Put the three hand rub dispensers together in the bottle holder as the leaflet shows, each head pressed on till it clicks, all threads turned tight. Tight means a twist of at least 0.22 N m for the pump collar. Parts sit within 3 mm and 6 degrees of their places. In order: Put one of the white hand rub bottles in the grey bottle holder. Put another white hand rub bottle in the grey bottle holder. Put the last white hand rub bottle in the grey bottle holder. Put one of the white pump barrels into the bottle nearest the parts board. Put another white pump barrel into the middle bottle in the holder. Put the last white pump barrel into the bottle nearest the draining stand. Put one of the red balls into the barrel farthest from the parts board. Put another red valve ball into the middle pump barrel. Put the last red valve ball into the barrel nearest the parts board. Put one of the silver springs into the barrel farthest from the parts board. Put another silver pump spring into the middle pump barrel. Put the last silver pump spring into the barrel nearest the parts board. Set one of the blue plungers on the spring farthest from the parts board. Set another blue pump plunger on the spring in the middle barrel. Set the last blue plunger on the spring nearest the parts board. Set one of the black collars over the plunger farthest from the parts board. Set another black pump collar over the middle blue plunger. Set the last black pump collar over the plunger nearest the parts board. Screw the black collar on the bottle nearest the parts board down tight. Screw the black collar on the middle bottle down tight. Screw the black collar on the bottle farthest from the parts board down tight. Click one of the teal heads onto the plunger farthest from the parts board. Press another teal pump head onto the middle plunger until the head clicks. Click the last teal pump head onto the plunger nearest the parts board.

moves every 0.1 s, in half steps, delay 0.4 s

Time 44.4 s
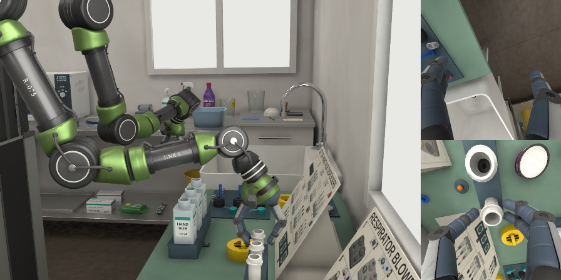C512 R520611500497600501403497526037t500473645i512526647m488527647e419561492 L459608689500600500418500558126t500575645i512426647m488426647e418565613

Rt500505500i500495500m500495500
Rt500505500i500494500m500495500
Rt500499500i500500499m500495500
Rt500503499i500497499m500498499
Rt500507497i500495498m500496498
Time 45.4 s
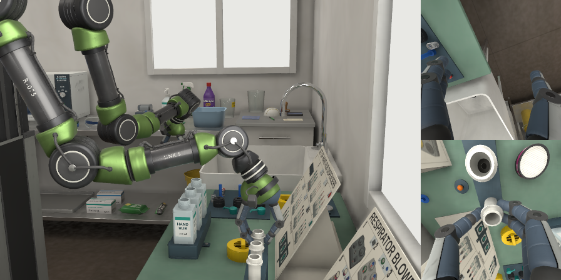C512 R520611500497600501403497526019t500482646i512518647m488517647e419561492 L459608689500600500418500558126t500575645i512426647m488426647e418565613

R498408499
R498394499
R498390499
R497398503
R493414510t500505498i500495498
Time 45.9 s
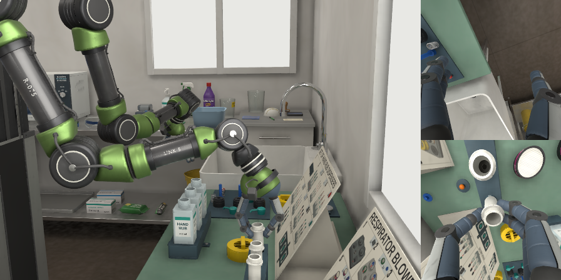C512 R520605500498600501403498526018t500483645i512518647m488517647e419561492 L459608689500600500418500558126t500575645i512426647m488426647e418565613

R486432535501496503500
R478448567500490504500
R468458604499484506500
R460464631501482507500
R455468646501478507500
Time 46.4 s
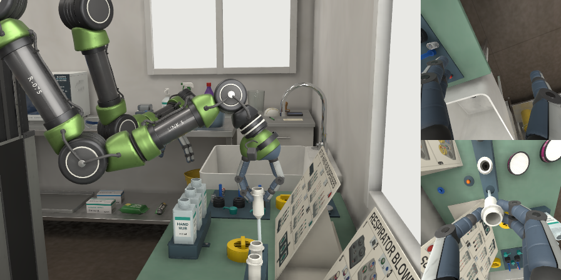C512 R520584500498600501403498526018t500482645i512517647m488517647e424559493 L459608689500600500418500558126t500575645i512426647m488426647e418565613

R455474651503478508500
R454478653502476510500
R454482653502474510500t500506498m500495498
R451484654502474510500i500494498
R451486654500474509500
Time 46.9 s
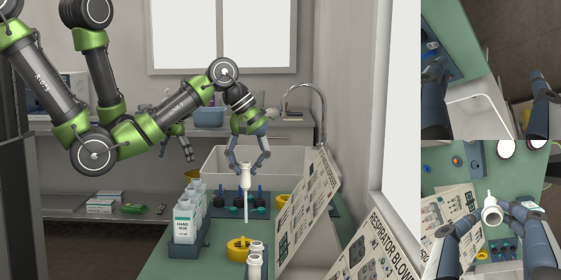C512 R513574523494600500401494515018t500482645i512517647m488517647e426557501 L459608689500600500418500558126t500575645i512426647m488426647e418565613

R453486655500474509500
R452488656500474509500t500504499i500496499m500497499
R452490656500476509500t500505499i500495499m500496499
R451492654501478507500
R453494650501480507500t500507498i500494498m500495499
